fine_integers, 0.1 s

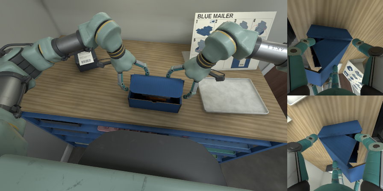R 485 -110 999, 19 23 -96, -72 69 2, 109, tips 0 -58 147, 54 33 146, -57 33 146. L 492 109 999, 18 -25 -95, 78 63 -2, 108, tips 0 58 147, 55 -33 146, -56 -32 146. Base. Head 7 55. Camera 99 9 1430, 56 7 -82, 13 -99 0
48508,-10990,99875,-11162,26452,1994,10902,0,-5839,14678,5448,3303,14615,-5653,3296,14578,49191,10939,99945,12246,25837,-2147,10816,0,5782,14682,5454,-3337,14592,-5573,-3246,14616,0,0,0,1280,9594

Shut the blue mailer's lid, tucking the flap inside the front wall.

47609,-11395,100140,-10892,28220,1326,10518,0,-5821,14674,5196,3041,14683,-5473,3269,14590,48230,11340,100210,11933,27640,-1383,10333,0,5817,14678,5114,-2985,14666,-5255,-3240,14618,0,-2,1,1301,9575
